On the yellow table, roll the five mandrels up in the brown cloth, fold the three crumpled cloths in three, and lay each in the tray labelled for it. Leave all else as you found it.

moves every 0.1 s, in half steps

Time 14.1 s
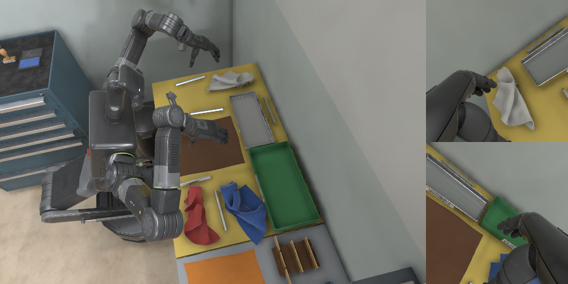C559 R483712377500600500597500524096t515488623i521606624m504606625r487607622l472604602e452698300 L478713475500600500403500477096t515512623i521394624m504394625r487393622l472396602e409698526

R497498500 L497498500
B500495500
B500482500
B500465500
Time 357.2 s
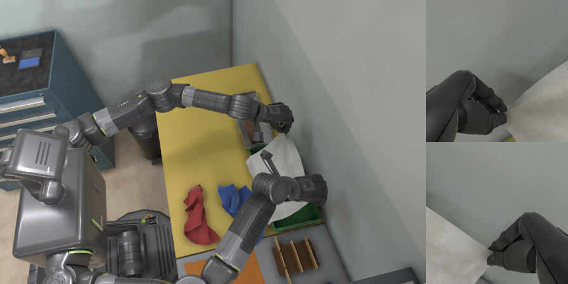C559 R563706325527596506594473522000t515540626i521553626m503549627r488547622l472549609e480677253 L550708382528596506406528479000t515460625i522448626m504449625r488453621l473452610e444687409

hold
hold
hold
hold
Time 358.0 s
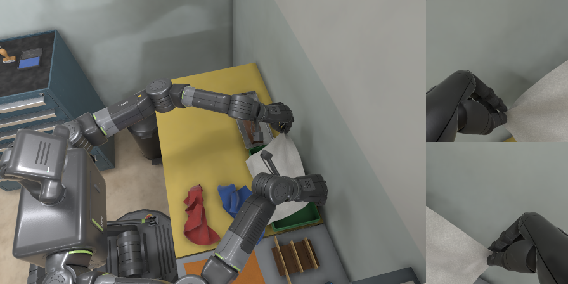C559 R563706325527596506594473522000t515540626i521553626m503549627r488547622l472549609e480677253 L550708382528596506406528480000t515460625i522448626m504449625r488453621l473452610e444687409

hold
hold
hold
hold
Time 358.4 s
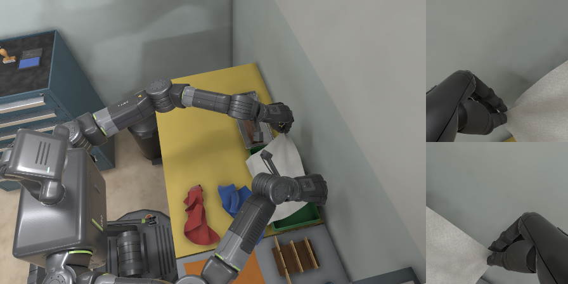C559 R563706325527596506594473522000t515540626i521553626m503549627r488547622l472549609e480677253 L550708382528596506406528479000t515460625i522448626m504449625r488453621l473452610e444687409

hold
hold
hold
hold
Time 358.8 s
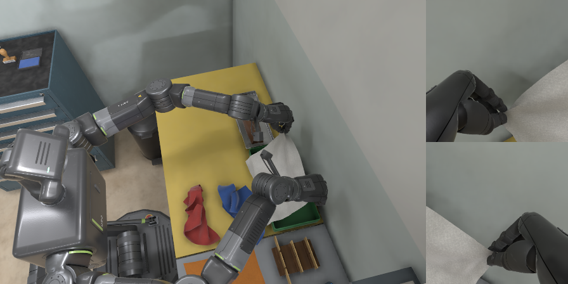C559 R563706325527596506594473522000t515540626i521553626m503549627r488547622l472549609e480677253 L550708382528596506406528480000t515460625i522448626m504449625r488453621l473452610e444687409

hold
hold
hold
hold
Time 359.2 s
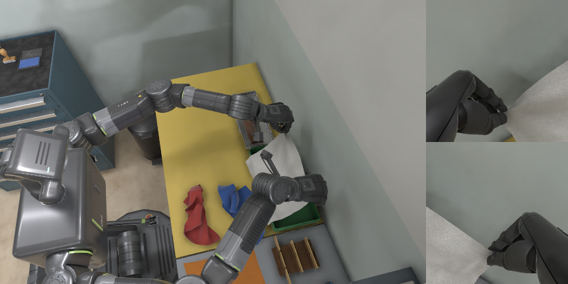C559 R563706325527596506594473522000t515540626i521553626m503549627r488547622l472549609e480677253 L550708382528596506406528480000t515460625i522448626m504449625r488453621l473452610e444687409

hold
hold
hold
hold
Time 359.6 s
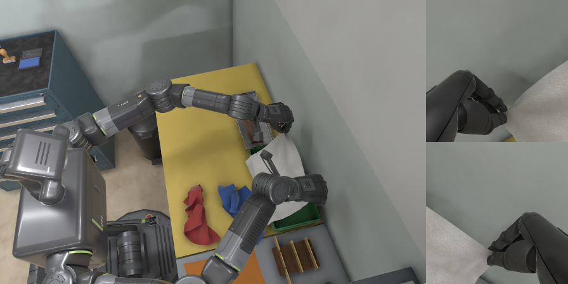C559 R563706325527596506594473522000t515540626i521553626m503549627r488547622l472549609e480677253 L550708382528596506406528480000t515460625i522448626m504449625r488453621l473452610e444687409

hold
hold
hold
hold
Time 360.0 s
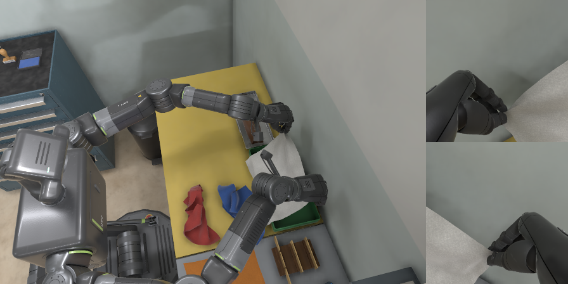C559 R563706325527596506594473522000t515540626i521553626m503549627r488547622l472549609e480677253 L550708382528596506406528480000t515460625i522448626m504449625r488453621l473452610e444687409

hold
hold
hold
hold
